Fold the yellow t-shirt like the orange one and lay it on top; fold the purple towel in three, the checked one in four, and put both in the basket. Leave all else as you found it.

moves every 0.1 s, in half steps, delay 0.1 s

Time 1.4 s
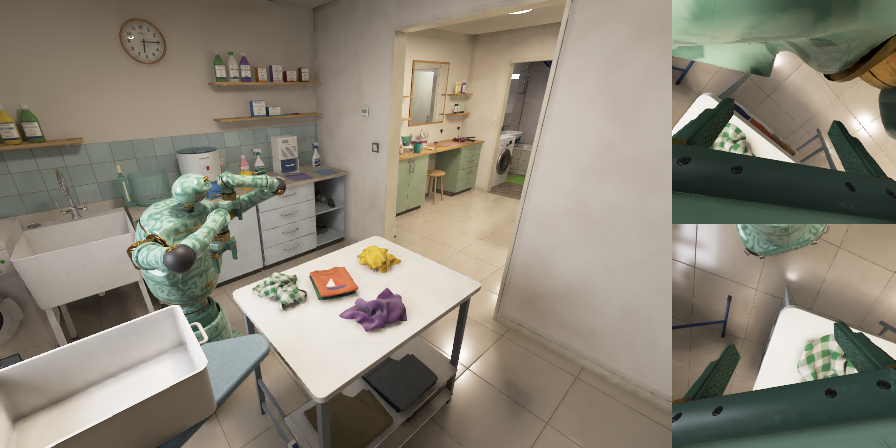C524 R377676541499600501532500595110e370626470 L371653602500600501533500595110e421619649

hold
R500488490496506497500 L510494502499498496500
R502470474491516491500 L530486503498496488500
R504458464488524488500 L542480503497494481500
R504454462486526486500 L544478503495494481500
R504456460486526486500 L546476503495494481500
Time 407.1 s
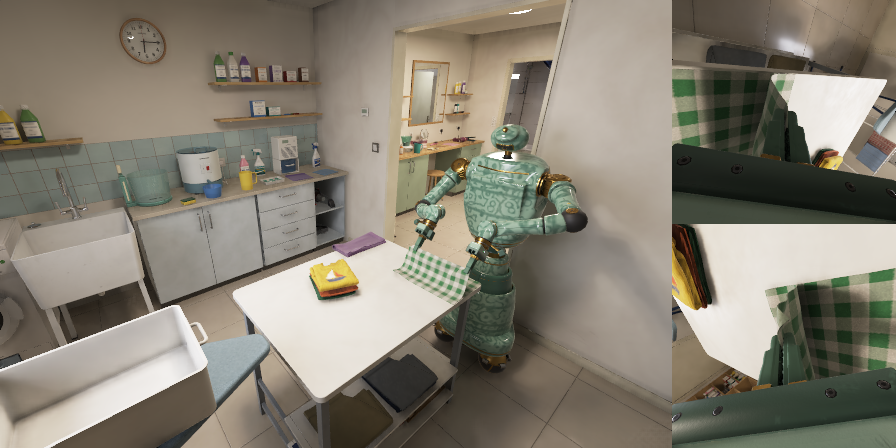C524 R596686587451579462562562549002e627663677 L640686533452579462438439451002e728621525

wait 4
R502500502 L502498502
R509498507 L509498507
R516496513 L517496511
R520496515 L520496515
R520496515 L520496515
R518498515 L520496515
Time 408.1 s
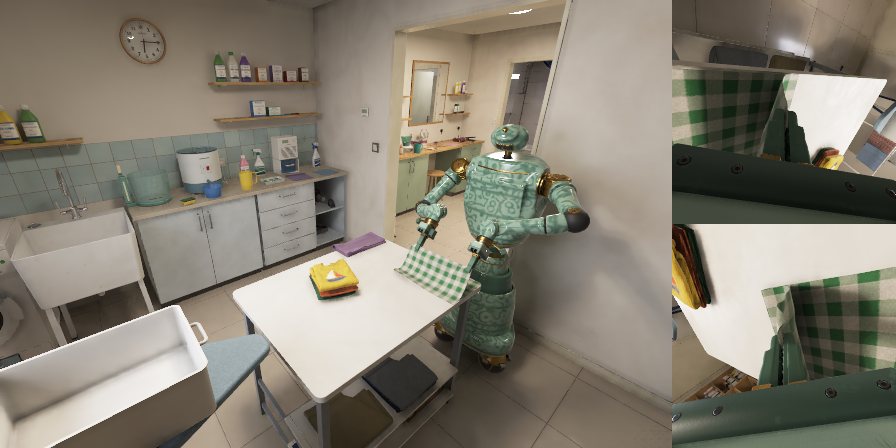C524 R599686589451578461562562548002e627664678 L643686535451579462438438451002e730621524

R516496515 L518496515
R513498510
L503498505
hold
hold
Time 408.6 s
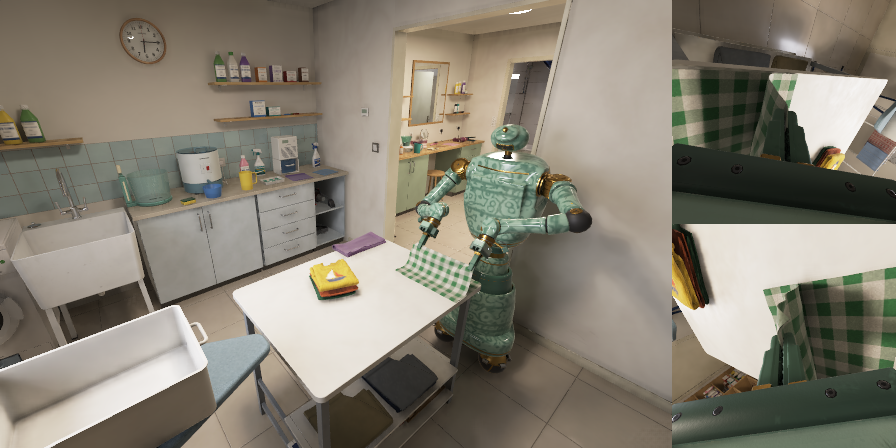C524 R602685592451579462562562549002e628666681 L646685537452579462438439451002e731621523

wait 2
R507508505 L507510505
R515520510 L515520510500498502500
R518526515500500502500 L520526515
R518526515 L520524515498500502500
R518524515498500502500 L518526515498500502500
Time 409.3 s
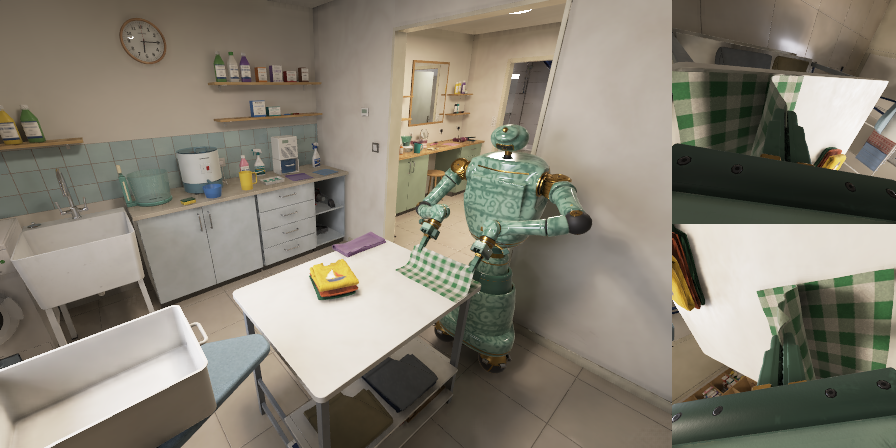C524 R604689593451578462561562548002e630667683 L648689539451578462439438451002e732624524

R516524513498500502500 L518526515
R516526513 L518526515498500502500
R518526515500500502500 L518524513497500504500
R516526515497500504500 L516526513
R514526512497500504500 L516526513497500504500
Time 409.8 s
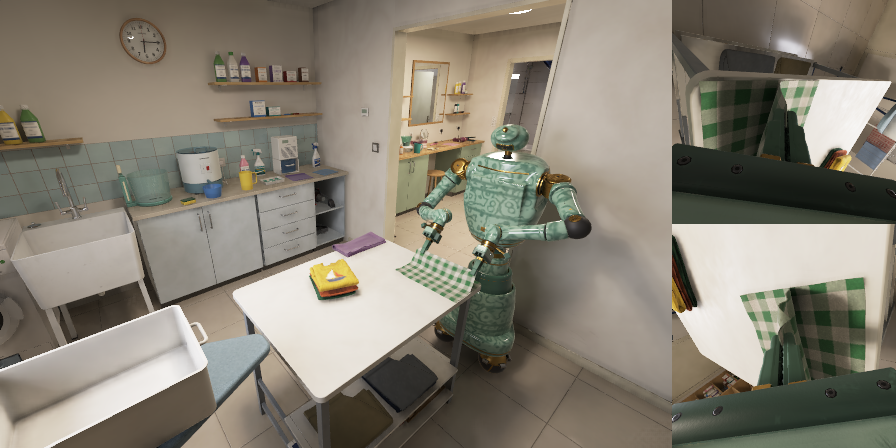C524 R609696597450577461560564548002e632670688 L653696543450577460440436453002e734629524

R515526510497500504500 L514526512497500504500
R515526510497500504500 L516526513497500504500e503516505
R514526512497500504500 L516526513497500504500
R514526512495500503500 L514526512497500504500
R511524510495500503500 L513524510497500504500
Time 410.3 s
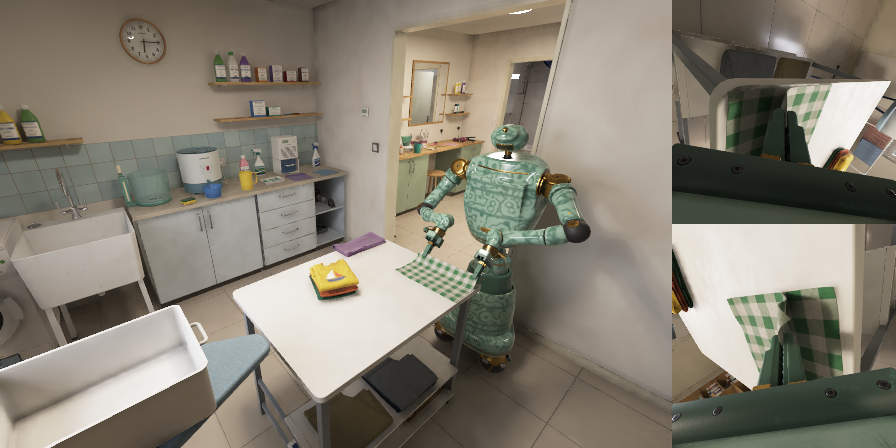C524 R612702600447574459558567546002e635672693 L657702546447574458442433454002e735634525

R509520506497498504500 L509520507497500504500
R507518505497500504500 L507518507497500506500
R505516507497500504500 L507516507
R503510505 L505510505498500502500
hold
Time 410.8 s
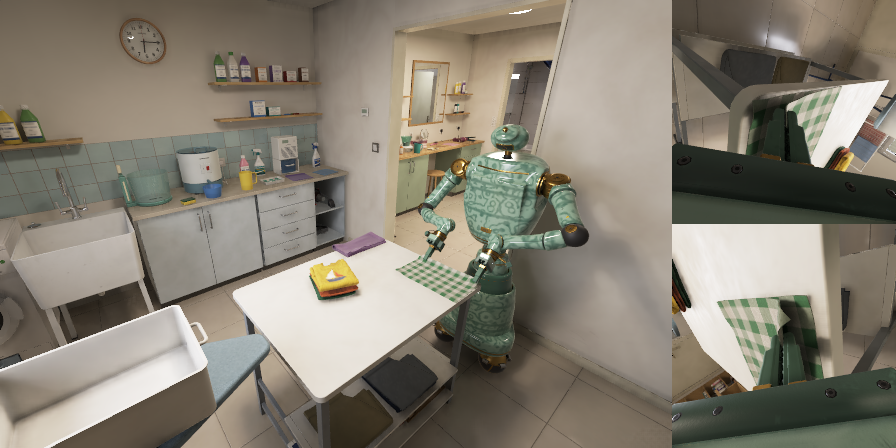C524 R614708601445571456556570544002e637673697 L659708548445571457444430455002e737639527

hold
hold
hold
R500498500500500502510 L500498500500500502510
R498496500500500502508 L498494498500500502507
R498492498500500500514 L498492498500500500508
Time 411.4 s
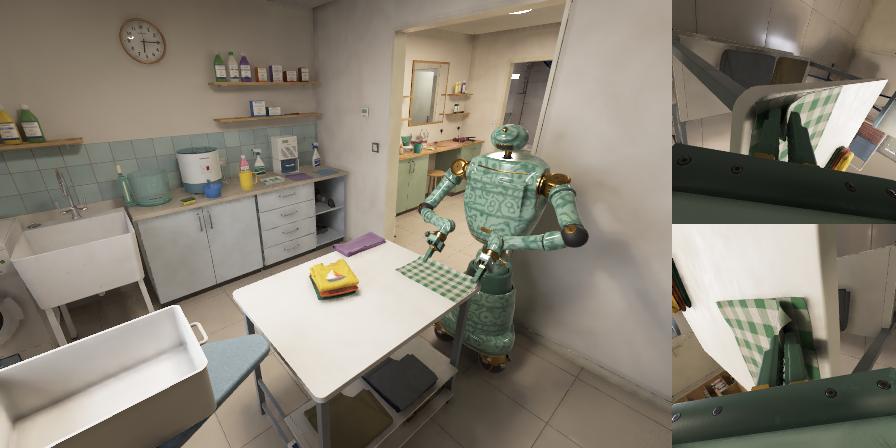C524 R615708602444571456555571544004e637673697 L659709548444571456445429456010e737639527

R496492497 L497490495
R496490497500500500507 L496490497500500500503
R507492505 L507492505
R520494515500500500503 L520494515500500500503
R525496520 L525496520
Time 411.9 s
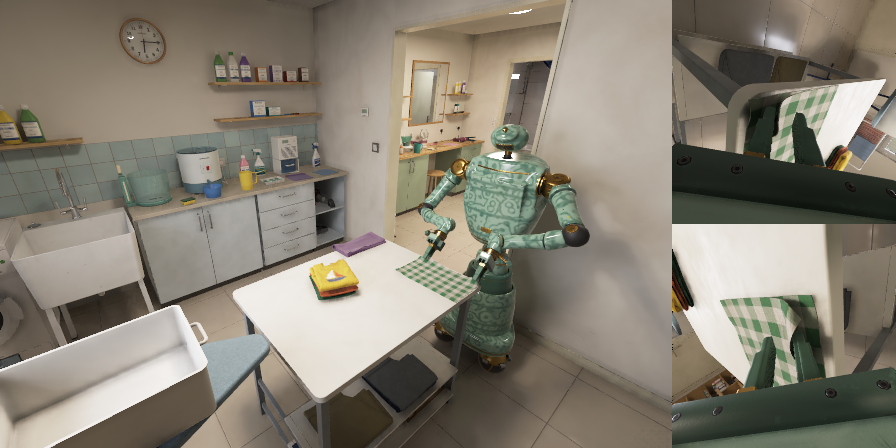C524 R615706602444571456555571544024e637673697 L660706548444571456445429456024e737639527

R527498522 L527498520e506504501
R527496520 L527498520
R527496522500500500504 L527496522500500500504
R529494523 L529494523
R531494523500500500503 L529492525500500500503
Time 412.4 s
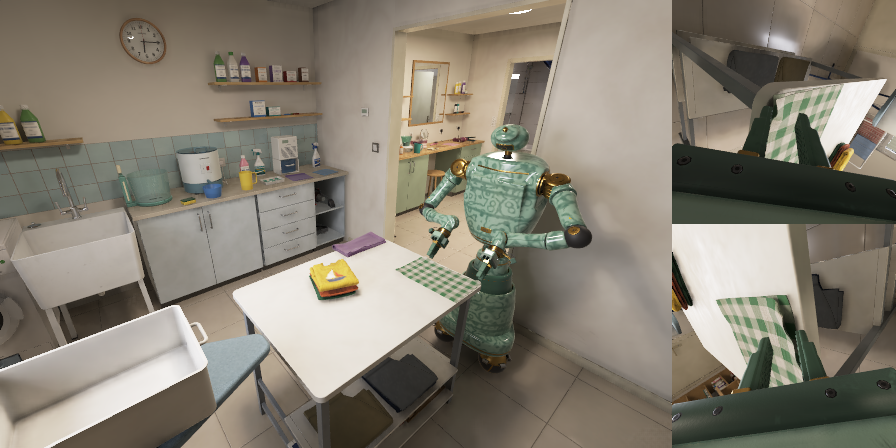C524 R622706608445571456555571544028e640675701 L667706554444571456444429456028e740640527

R534480526 L534480528
R538468530500500500503 L540468531500498500503
R541460533e518506517 L543462533e514502498
R540462531 L538462530
R525476520 L524476518
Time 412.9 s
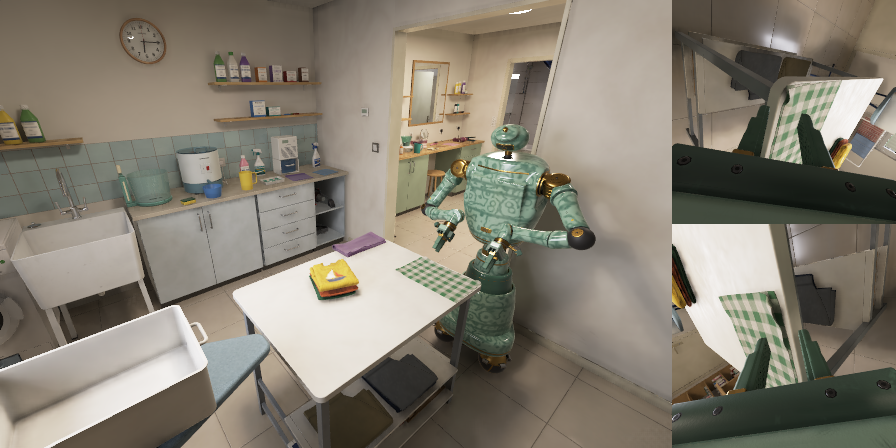C524 R632698615445571456555571544034e645677707 L676699561444571456445429456034e744642527

R509492507 L509492506
R500498500
hold
R500498498500498500506
R498496486506488499500
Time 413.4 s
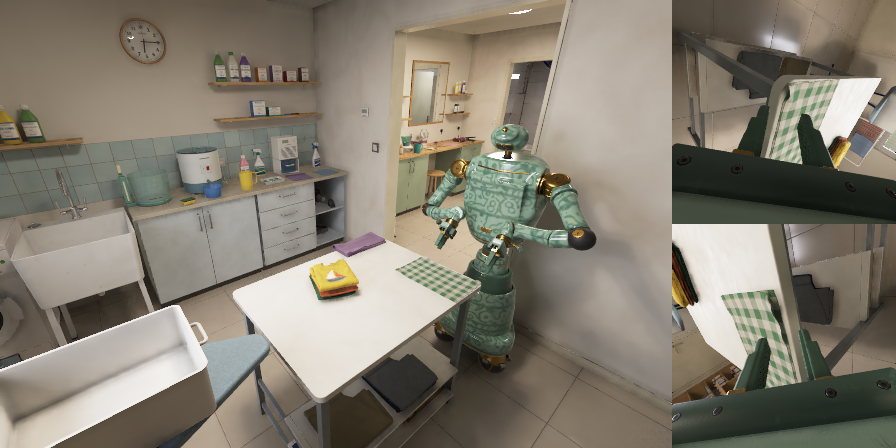C524 R634697617445571456555571544034e647677708 L678697563445571456445429456034e745643527

R494494473514476498509
R493492467518470499500
R495492467519468497506
R495492469519468497500
R495492469519468497507
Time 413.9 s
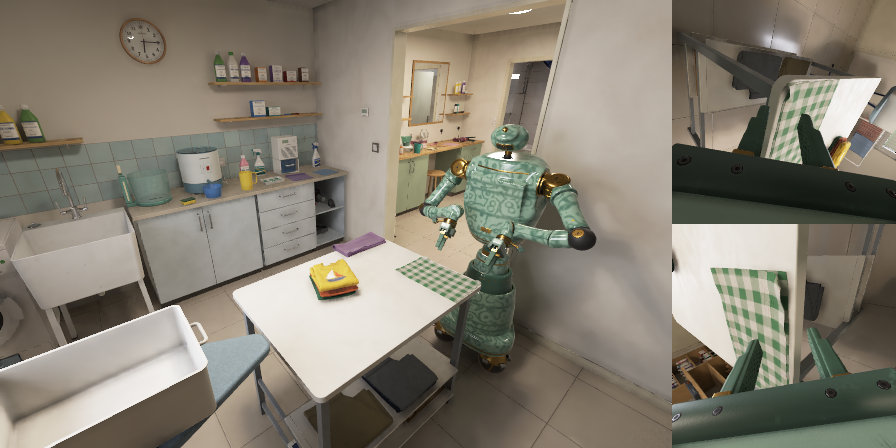C524 R632695609456578455544563565053e640675701 L678697563445571456445429456034e745643527

R495492469518468499500
R495492467519468497506
R495492469519468497500
R493492469519468497507
R495492469518468499500
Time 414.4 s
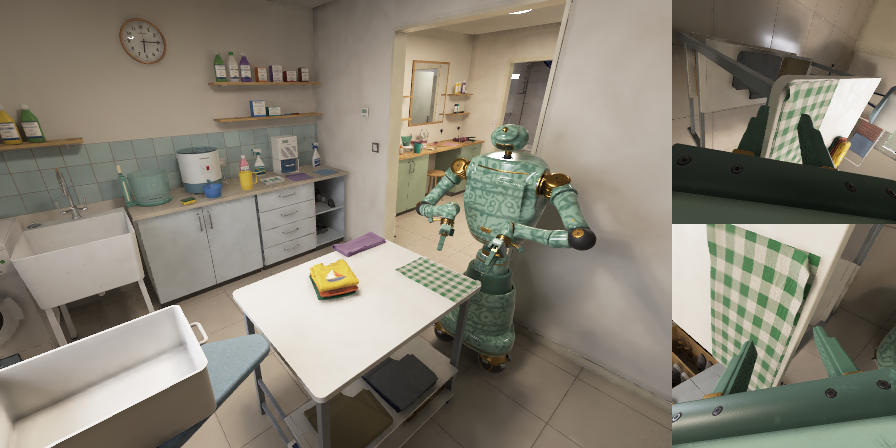C524 R631693601471586458523549584074e632670691 L678697563445571456445429456034e745643527

R494490471518468499507
R494490471519468497500
R493494469519468497504
R491504464518470499500
R490514460516470499505
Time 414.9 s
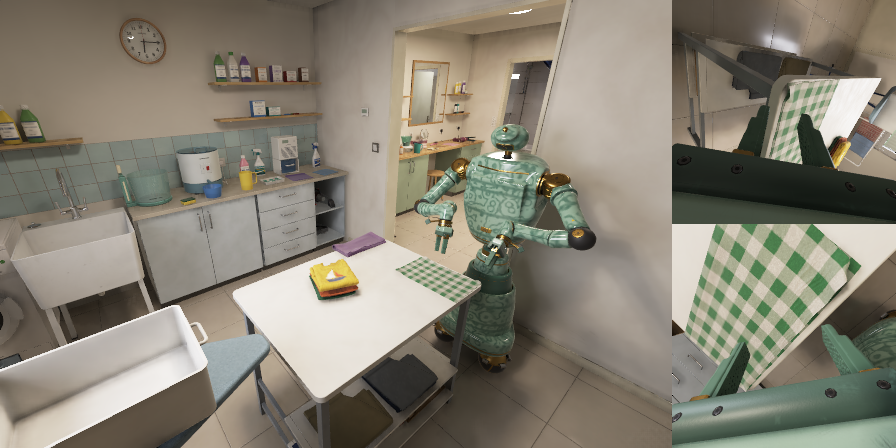C524 R629692594483592466500535594085e626663680 L678697563445571456445429456034e745643527

R488520458516470499500
R488522458517470497505
R486522459518470499500
R486522459518470499504
R486520457516470499500
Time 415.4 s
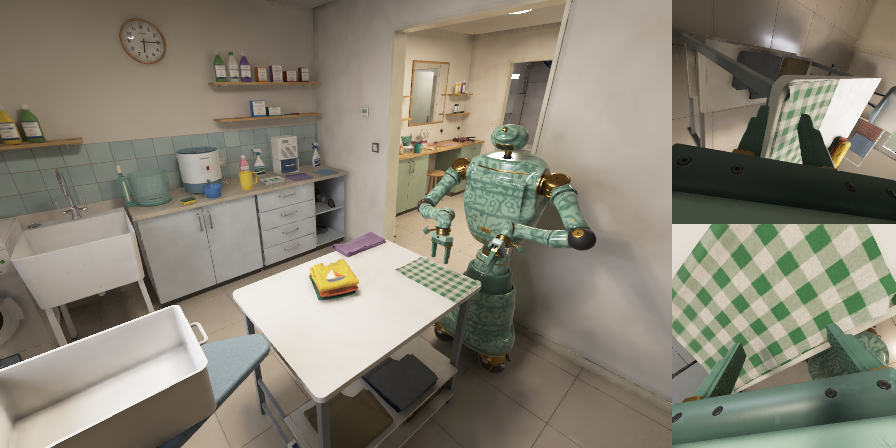C524 R626697583493597478474519595095e626657665 L678697563445571456445429456034e745643527

R486520457516470499505
R486520457516470499500
R486520459516470499505
R486520459516472501500
R486520461516472501500
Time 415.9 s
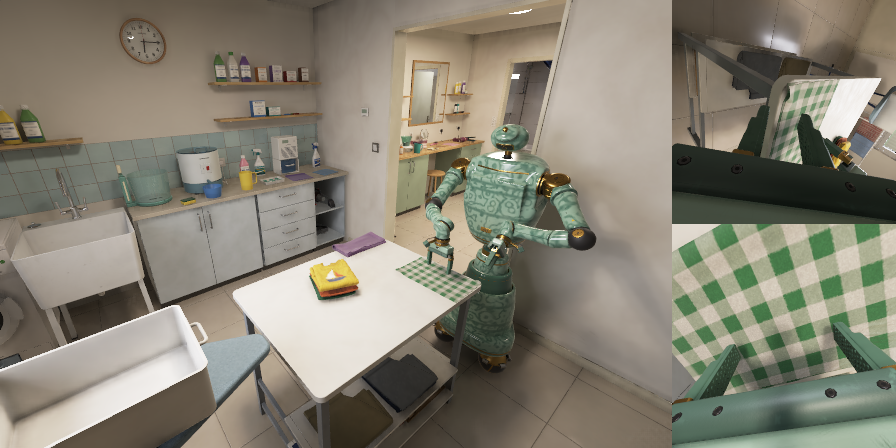C524 R622704570500600494447505584109e632649646 L678697563445571456445429456034e745643527

R492518476510482502500
R497516491
R498516502
R498516502 L500498502
R500516500
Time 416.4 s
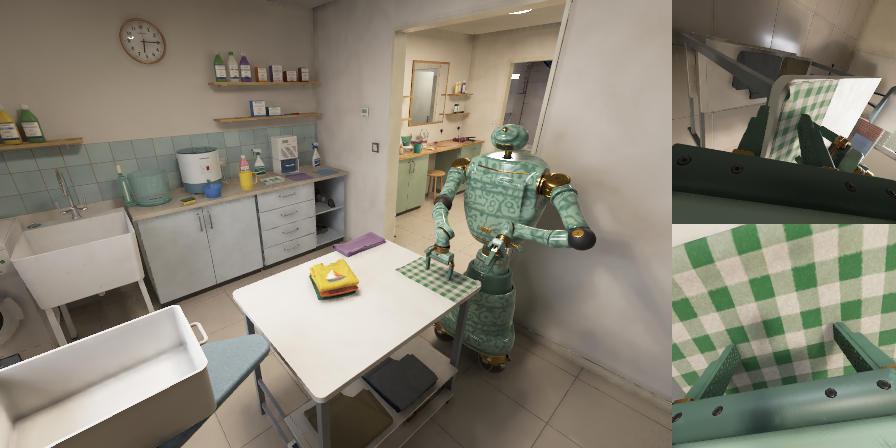C524 R620709566500600500438500578109e640642634 L678697563445571456445429456034e745643527

R500516500
R500510500
hold
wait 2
R500502502
R497504504500504500500
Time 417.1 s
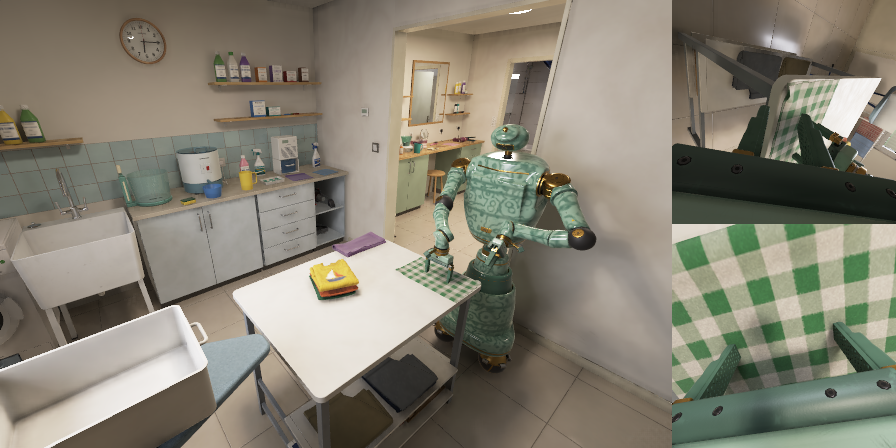C524 R620711566500600500438500578108e641642633 L678697563445571456445429456034e745643527

R495502507500508500500
R491502509502512500500
R486502510502514500497
R484502512502518500496
R481502515502520502500
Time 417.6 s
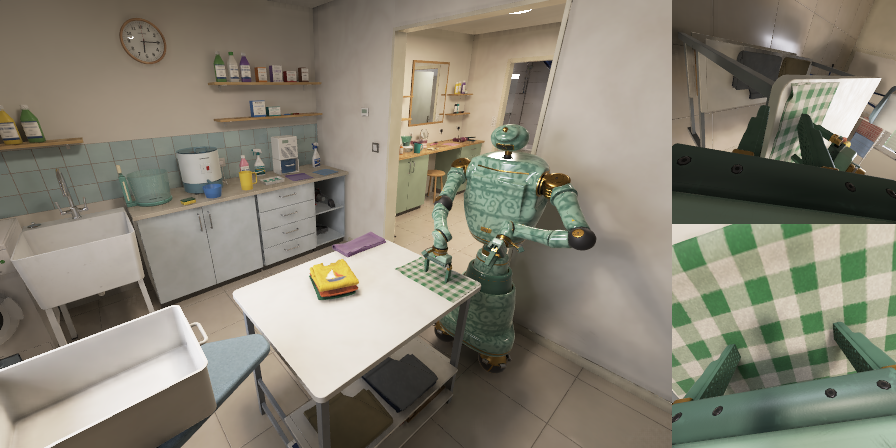C524 R619711567500600500444501583105e640642634 L678697563445571456445429456034e745643527

R481502515502520502503
R482502513500520500500
R480502513500520500500
R482502513502518500500
R489502508502512502500
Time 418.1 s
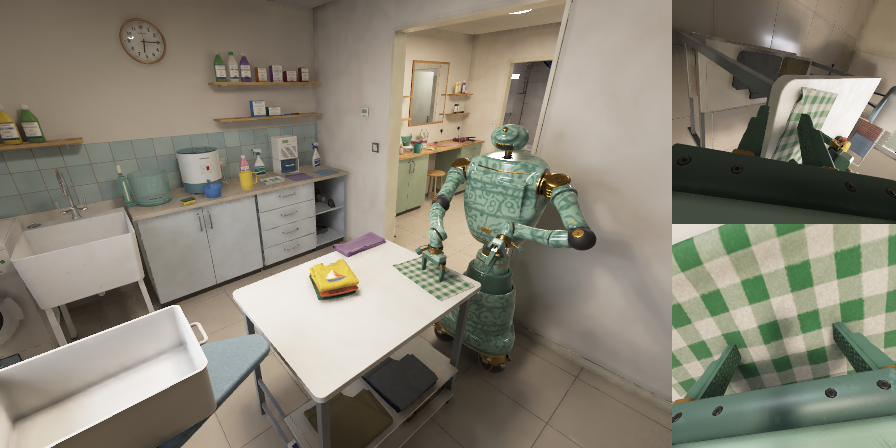C524 R615711569501600499457501590108e638643637 L678697563445571456445429456034e745643527

R495502505
hold
hold
R493502505500508500500
R489502508498516500500
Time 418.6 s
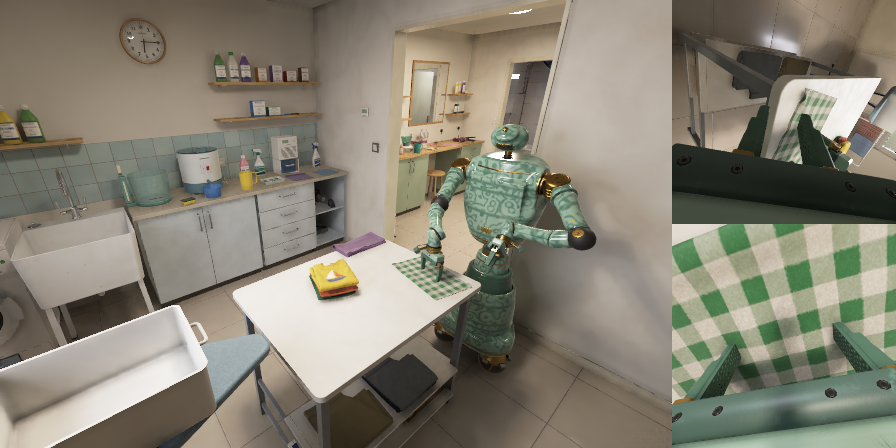C524 R613711570500600499463501593108e637643638 L678697563445571456445429456034e745643527

R486502510498522500500
R484502510500524500500
R484504510500526500500
R482502509500526500500
R480502511498524500500
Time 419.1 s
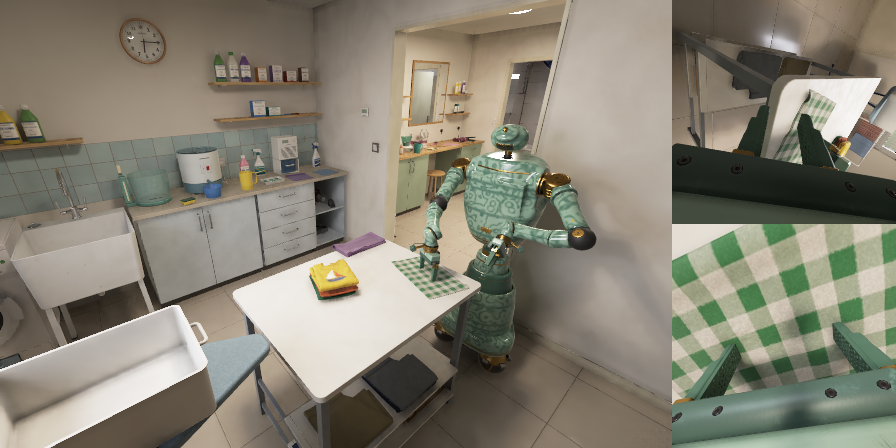C524 R610711572500600499481501598108e636644639 L678697563445571456445429456034e745643527

R480502513498524500500
R480502513500524500500
R480502511500526500500
R480502509498526500500
R482502511498524502500
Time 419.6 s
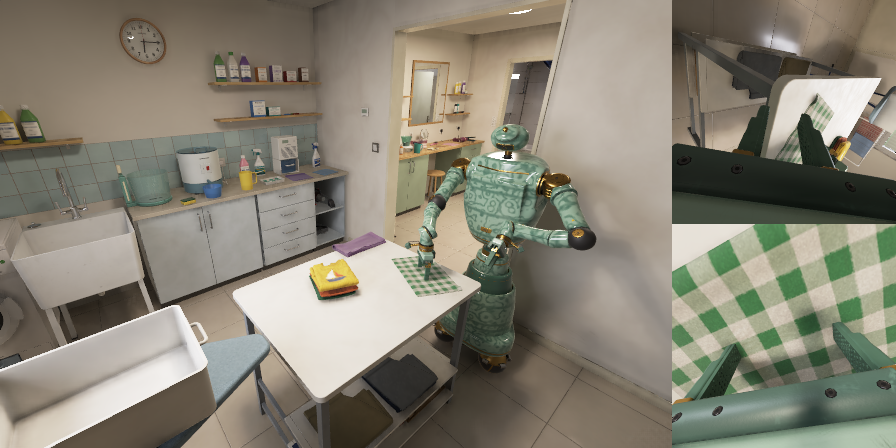C524 R605711575500600499500501600108e634643640 L678697563445571456445429456034e745643527

R482502511500524502500
R484502510500524500500
R485502508498524500500
R487502508498526500500
R488502510498526502500
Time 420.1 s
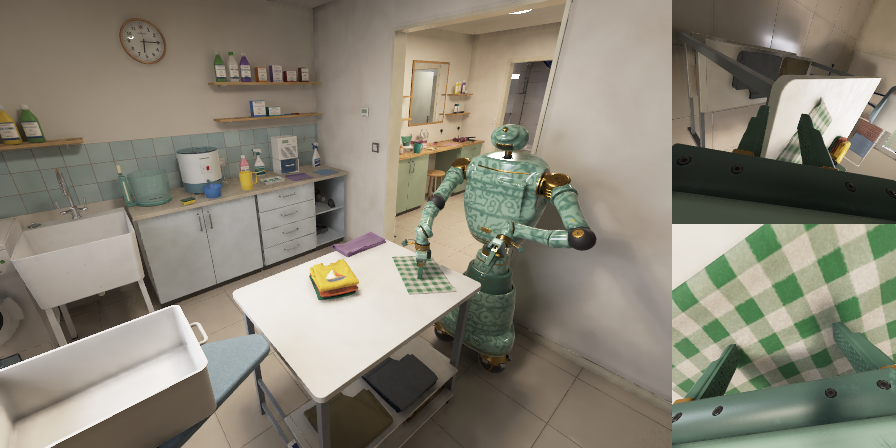C524 R601711577500600499524501597108e633643641 L678697563445571456445429456034e745643527

R489502508500522502500
R493504507500514500500
hold
hold
R500502500
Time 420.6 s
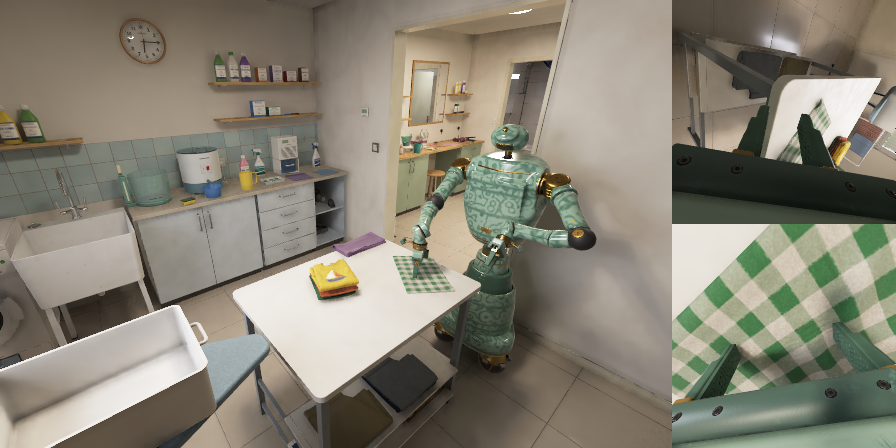C524 R599711579500600499538501592108e632642642 L678697563445571456445429456034e745643527

hold
R500504500
R500504502500502500500
R497504504500506500500
R493504503500510500500
R491504505500516500500
R489504506500520502500
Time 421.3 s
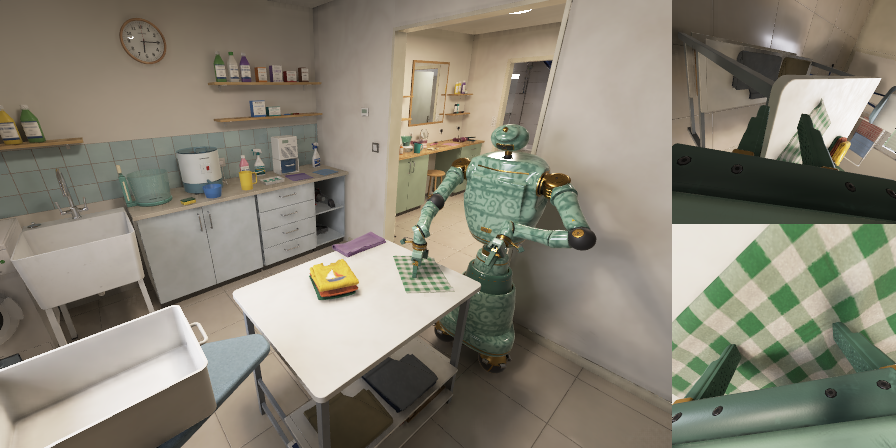C524 R598712579500600500541500591108e632642641 L678697563445571456445429456034e745643527

R487504508500522502500
R485504508500524500500
R487504508500524500500
R489504508500524502500
R491504509500524502500
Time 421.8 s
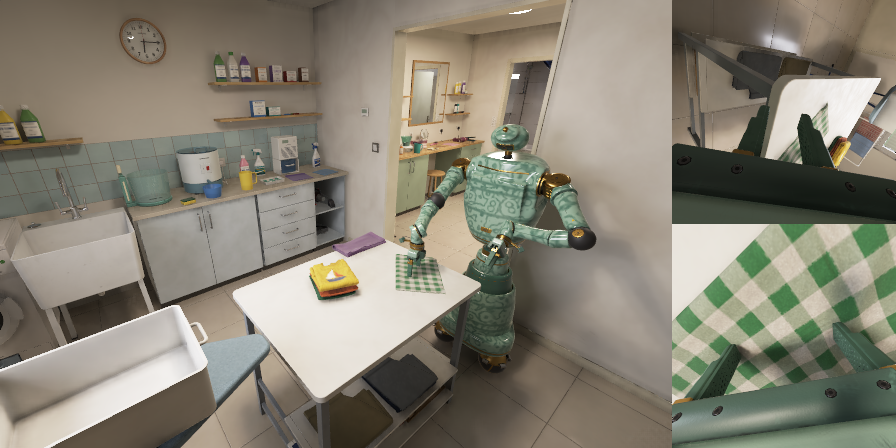C524 R595712580500600500558500582108e632640640 L678697563445571456445429456034e745643527

R494504511498526500500
R496504512498526500500
R496504512500524500500
R497504506500516502500
R500504502500508502500
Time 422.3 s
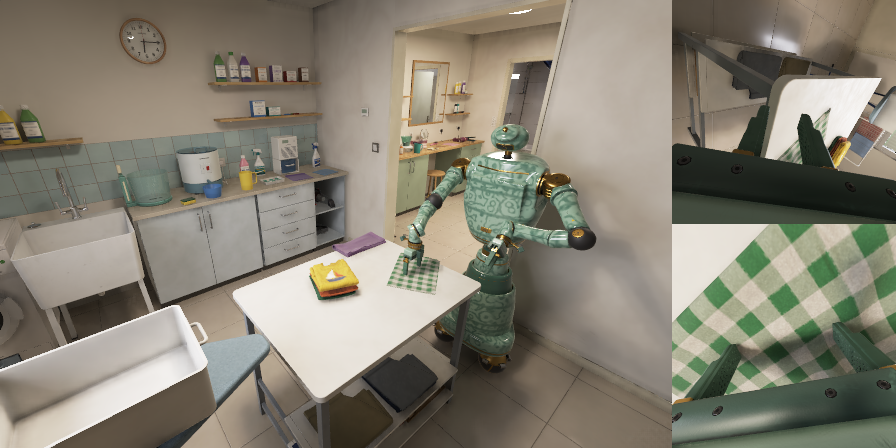C524 R593712583500600500574500567108e630642643 L678697563445571456445429456034e745643527

hold
hold
R499504504498508500500
R501504506498516500500
R505504509500522502500
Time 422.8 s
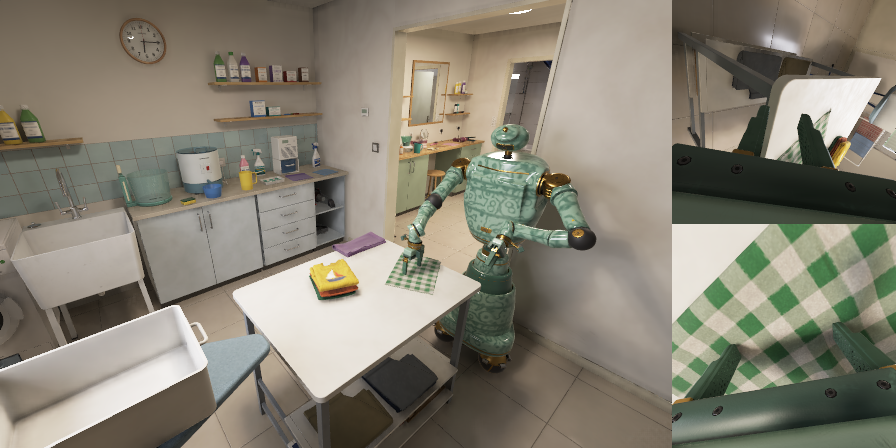C524 R593711583500600500577500564108e630642643 L678697563445571456445429456034e745643527

R509504509500524502500e488516524
R511504510500526500500
R511506510498526500500
R511506510498524502500
R511506510500524502500
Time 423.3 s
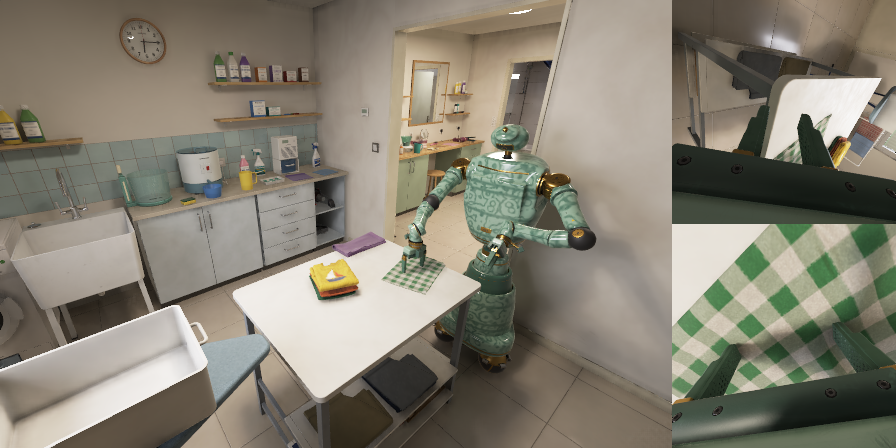C524 R595711585500600500588500548108e628646648 L678697563445571456445429456034e745643527

R509506509500524500500
R509506507500522500500
R509506507500520502500
R509506507500516502500
R505506505500510502500
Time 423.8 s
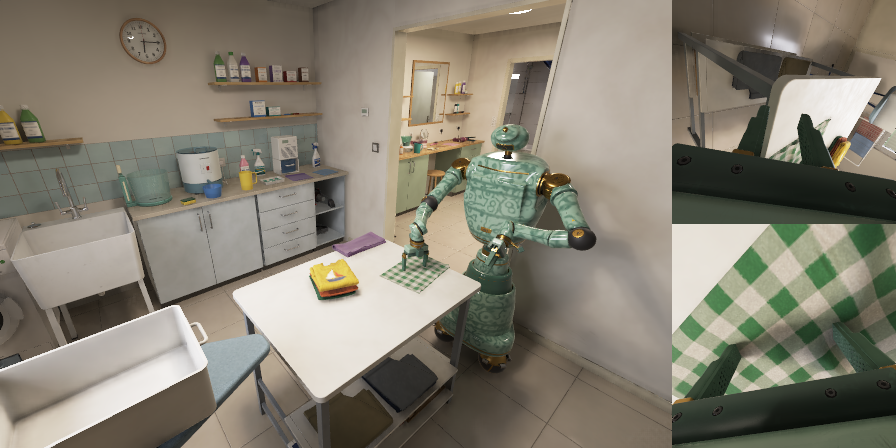C524 R597711587500600500596500528107e627649652 L678697563445571456445429456034e745643527

hold
hold
R502506502500504502500
R502506502500508502500
R500506502500510502500
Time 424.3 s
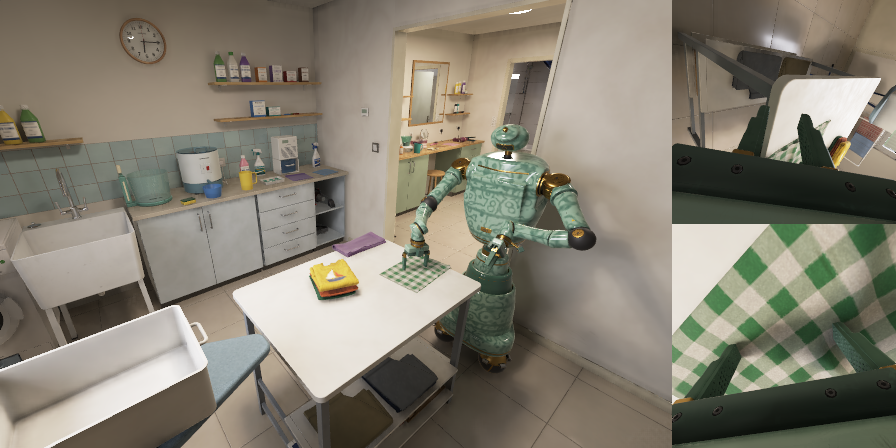C524 R598711588500600500597500524107e627650653 L678697563445571456445429456034e745643527

R500504500500510502500
R500494500
R500484500
R498476502
R500474500
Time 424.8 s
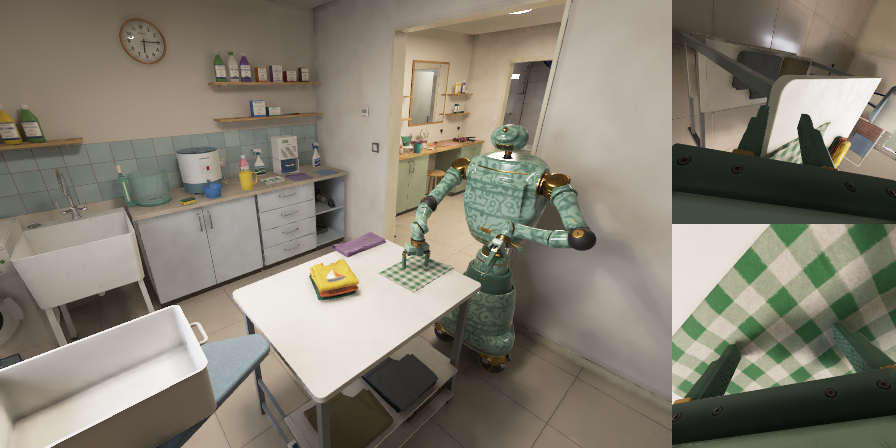C524 R598710588500600500598500518108e627650653 L678697563445571456445429456034e745643527

R502482500
hold
hold
hold
R511486520494494509492 L490498513
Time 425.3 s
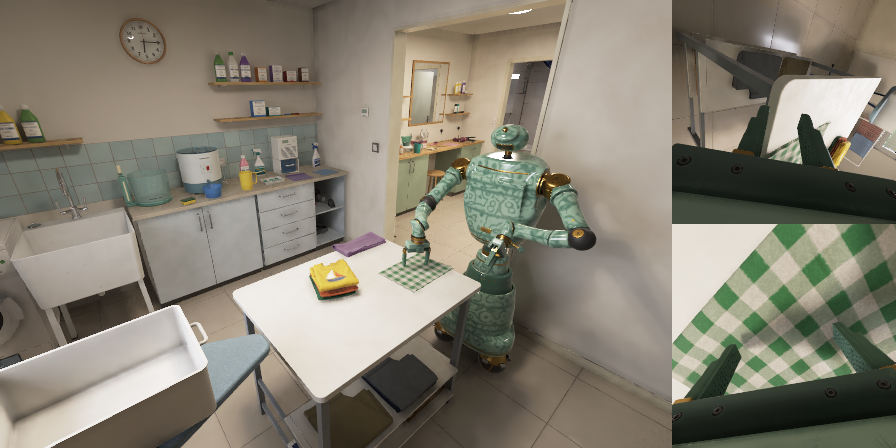C524 R598707588499600500598501518108e626649654 L678697563445571456445429456034e745643527

R524470542491488519484 L478494523500500500503
R529462559490484523500 L471492528
R531462558491484521492 L469492528
R532464556491484521500 L472494526e461512518
R532462556490482523491 L472494526500500500503e461510518
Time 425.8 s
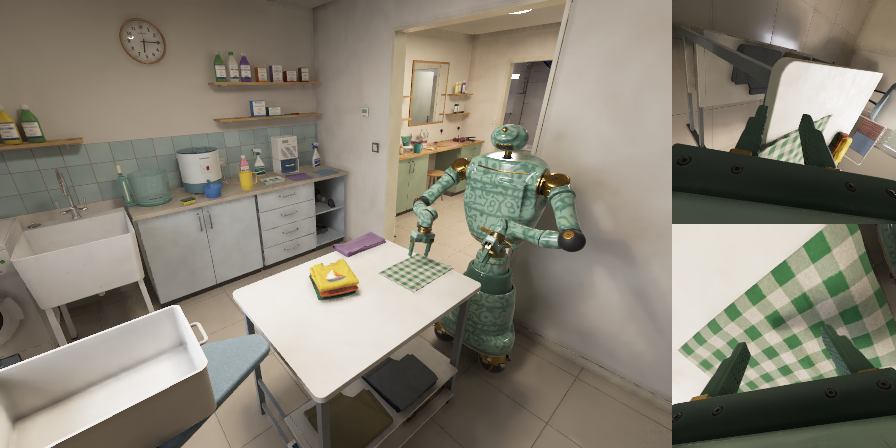C524 R604698599483598491594519528084e622656672 L672695568445571456445429456037e738646530

R532460556490482523500 L471494528e463510518
R532464554491484521494 L471496530
R529484549491484521500 L466496535502500500500
R525502544490484523493 L461498540502500498504
R524512540490484523500 L456500546503500496500
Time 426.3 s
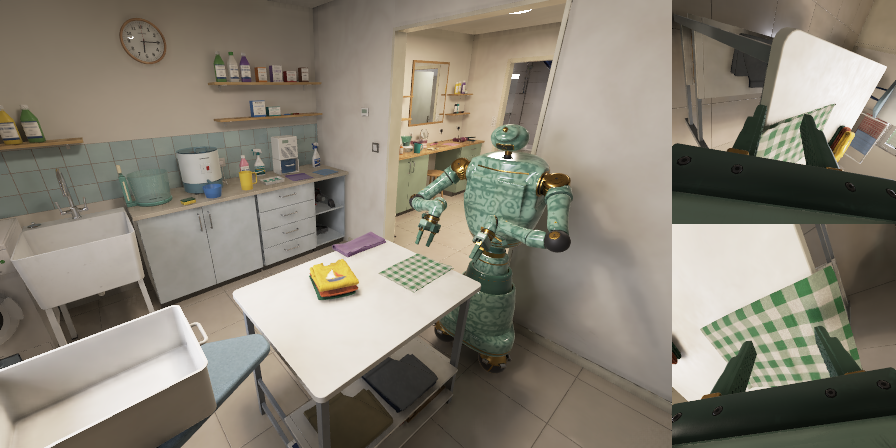C524 R612691612465591478583541538061e621658691 L664695576445571457444430456044e728650536

R524512538490484523493 L456500546503500496500e447510538
R524512538490484523500 L458500546502500498500e449506539
R524512540490484523493 L458500546502500498504
R524512540490484523500 L458500546502500498500
R525510536491484521500 L461500542503500496500
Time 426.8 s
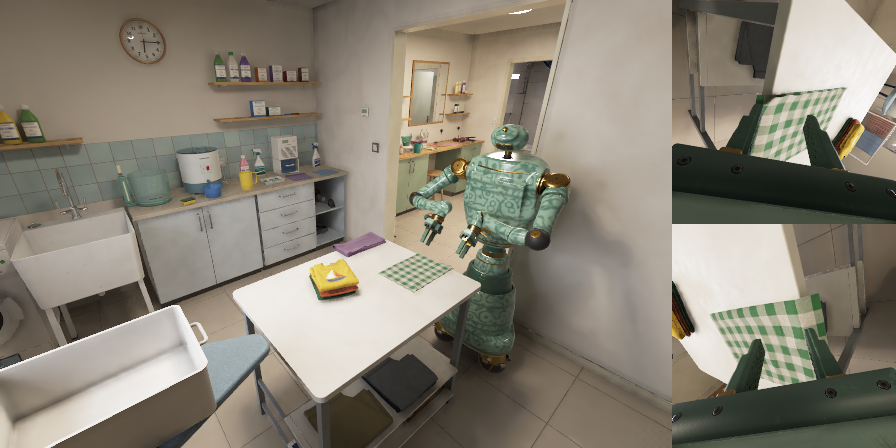C524 R618694623451580464566560545048e625660709 L652695588447573458442432455048e715653547

R517506523494490513500 L476498527
L490498511
hold
hold
hold
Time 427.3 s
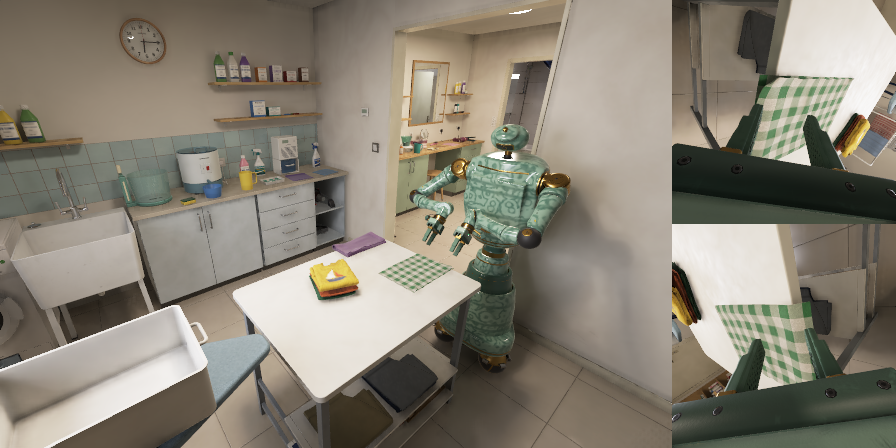C524 R621695626448574459558567546048e627659717 L647695593448574458442433454048e710654553

hold
R499522496500500500505 L499522496500500500505
R499544492500500500510 L497544493500500500510
R500556490 L495556491
R498554490500500500503 L495554493500502502503
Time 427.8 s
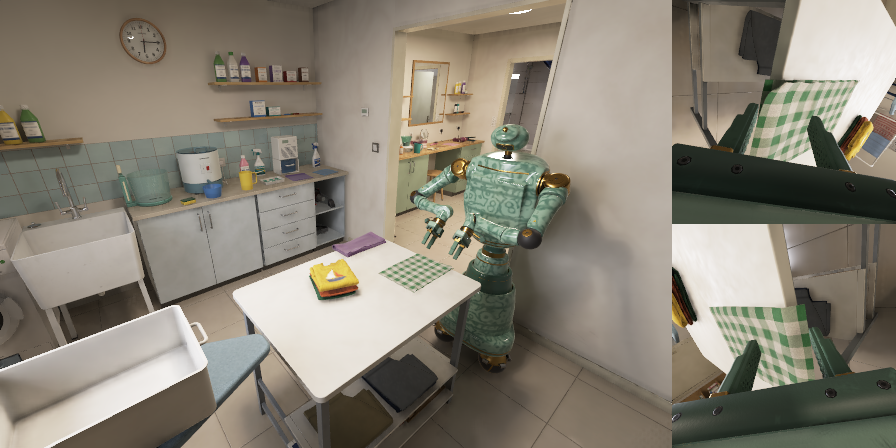C524 R621701625448574459559567546058e628660717 L647701592448574458442433454058e710655553

R494546489 L493548493e498500500
R491540491500500502503 L491540493502500500503
R489536492 L489536492
R489534492500498500500 L487534492
R484522487 L482520487
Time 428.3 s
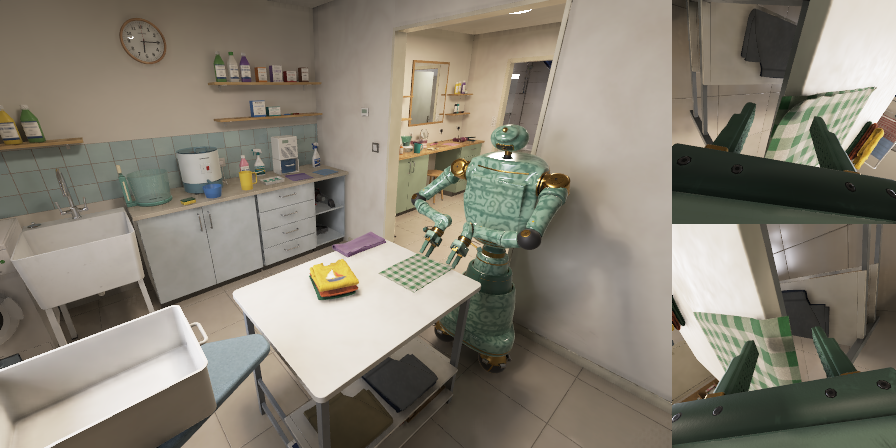C524 R619712623447574459558567546064e630663715 L645712590448574459442433453064e710656553

R478508482 L478508482500502500500
R475500480 L475500480
R476498482500500500484 L478498482500500500483
R489494490 L489494492
R504490503500500500478 L504490503500500500481
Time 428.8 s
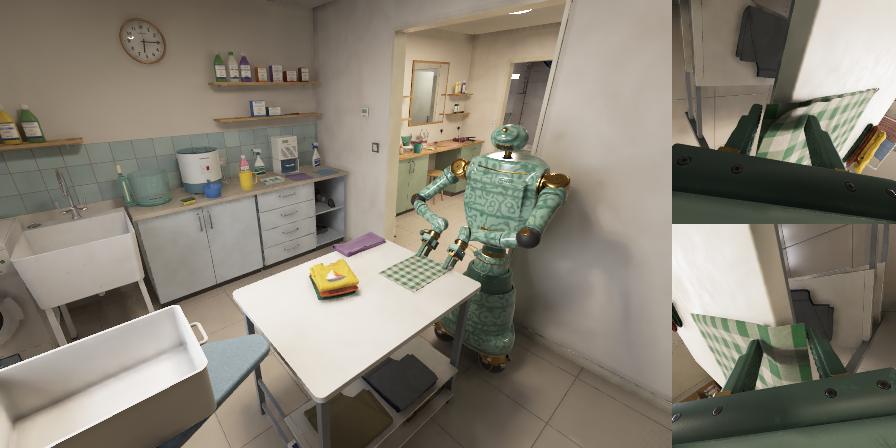C524 R613715618447574458558567546048e628663711 L639715585448575459442433454047e709654553

R511488508 L511488508
R511492510500500498490 L511490508500500500490
R509490507 L507490505
R509494507500500500492 L507490505500500500493
R507492505 L509490506e498496500
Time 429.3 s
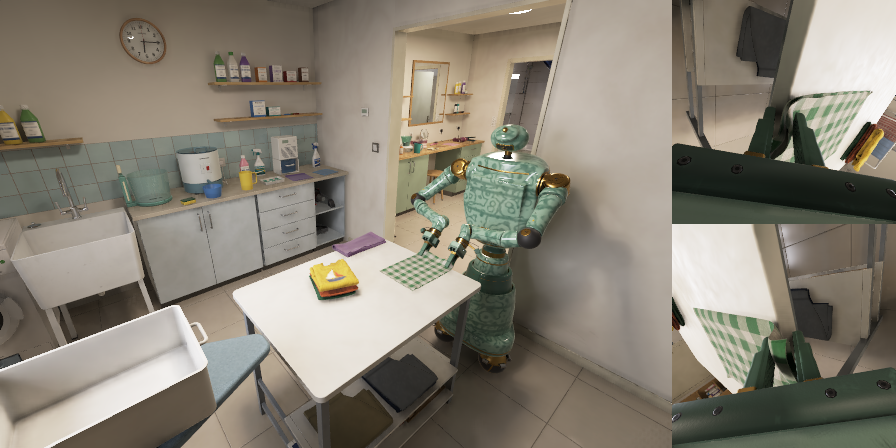C524 R615712620448574458558567546015e628663712 L641712587447574459442433454014e709654553

R505492505502500500493 L507492505500500500494
R505492505 L505494505
R506494503500500500493 L503494505500500500495
R506496503500502500493 L506496503
R504496503500502500494 L506498503
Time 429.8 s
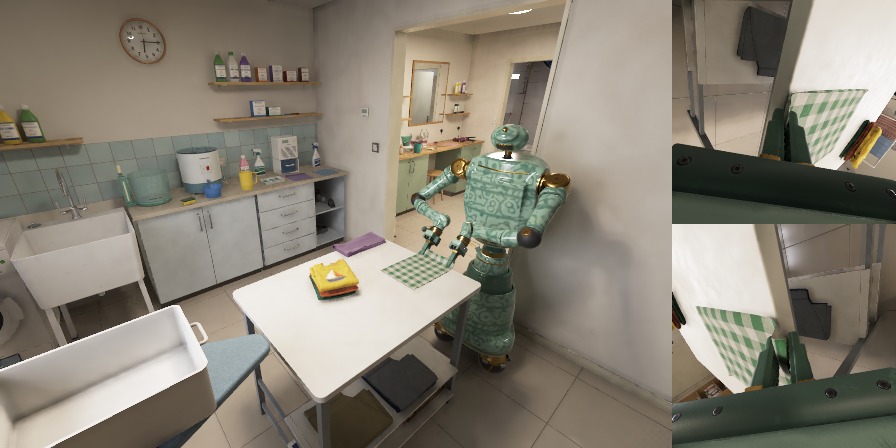C524 R616710621448574459558567546012e629663713 L642710588447574459442433454003e709653552

R502496502500500500494
R500498502500500500494
hold
hold
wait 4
R500496498500500500510
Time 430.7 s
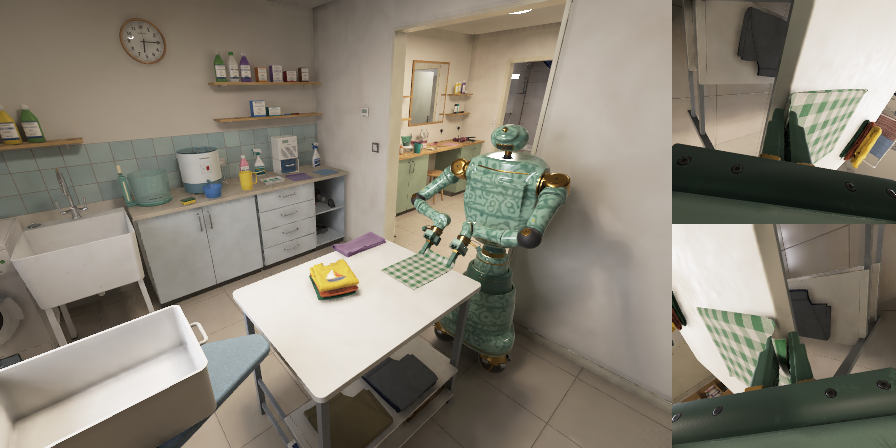C524 R617710621447575459559567546012e629663713 L643710588447574459442433454003e710654552

R498494498500500500516
R496494497
R496494497
R500492500e492492499
R504492503
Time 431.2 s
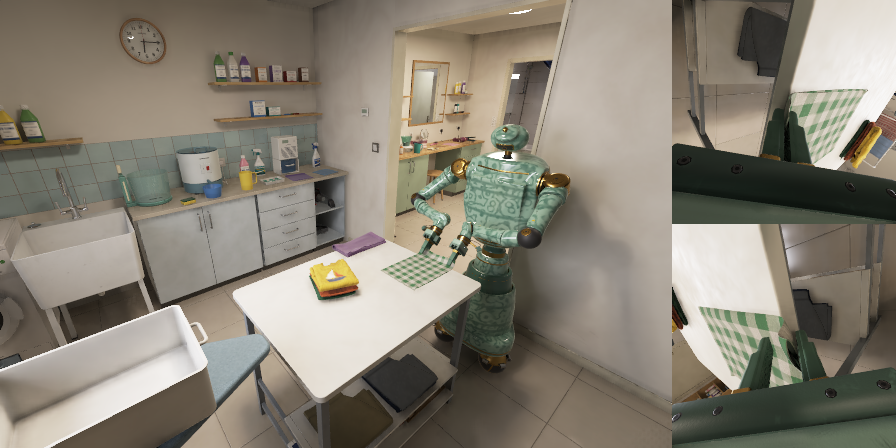C524 R616709621447575459559567546028e628663713 L643710588447574459442433454003e710654552

R507492505
R509492506
R509492506
R507492505
hold
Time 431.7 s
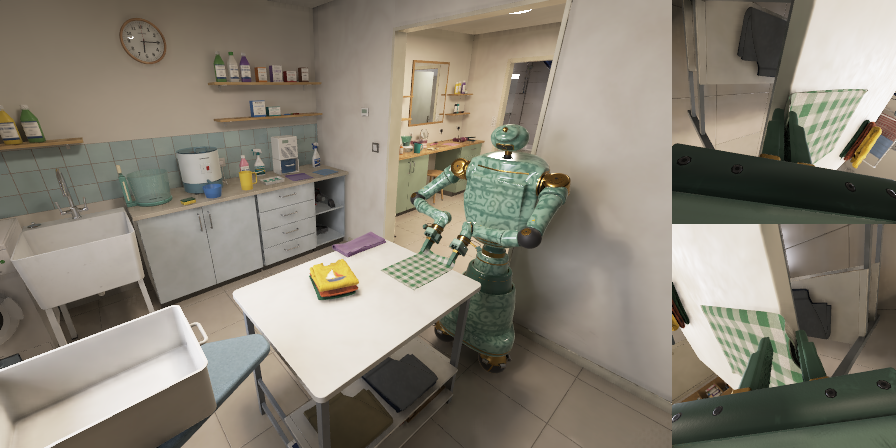C524 R618707622447575459559567546028e628662714 L643710588447574459442433454003e710654552

R502496502
hold
hold
R502502500500500500492
R504504503500500500485
R505506505
